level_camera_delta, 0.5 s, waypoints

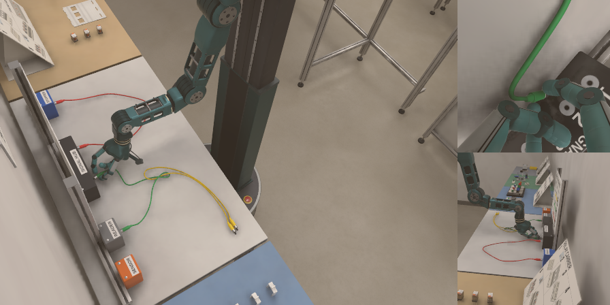R -339 1388 776, -53 66 -54, -46 -75 -47, 32, tips 0 30 107, 19 11 153, -19 11 152. Base. Camera 2256, 8 84 54, 100 -10 0

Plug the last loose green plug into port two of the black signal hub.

R500500500500500500475t500500500i488494500m511494500 B500500500
